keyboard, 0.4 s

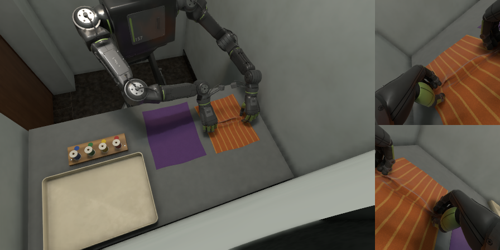R 198 907 458, 10 99 -5, 38 -8 -92, 16, tips 13 31 124, 21 62 125, 4 62 126, -12 62 122, -28 64 109. L 381 906 517, -6 99 -8, -23 7 97, 20, tips 16 -28 125, 21 -63 125, 4 -63 125, -12 -61 122, -28 -63 110. Base. Camera 1703, 8 89 45, 100 -9 0

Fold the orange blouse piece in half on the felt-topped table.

R> x10 thumb 0 5 -1 index 0 -5 -1 middle 0 -2 0 ring 0 -3 0 little 0 -4 0 L> d1 x18 thumb 1 -9 -2 index 0 6 -1 middle 0 3 -1 ring 0 1 0 little 0 2 0
